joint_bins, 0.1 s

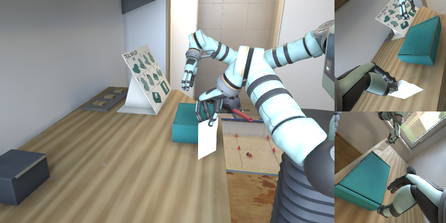R joints 60 28 -22 76 108 -108 -14, 562 -102 146, 6 0 -100, 9 100 0, 44, tips 13 11 105, 18 67 105, 4 68 105. L joints 26 56 -14 135 82 -108 72, 415 233 138, 0 0 -100, -97 26 0, 0, tips 13 -33 105, 22 -39 105, 4 -45 105. Torso joints 275. Base. Camera 303 892 416, 31 -88 -35, -94 -34 0

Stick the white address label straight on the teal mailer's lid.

128 128 128 128 128 128 128 138 128 128 128 128 128 128 128 128 128 127 128 129 128 128 129 127 0 128 128 128 128 128 128 128 128 128 128 126 108 137
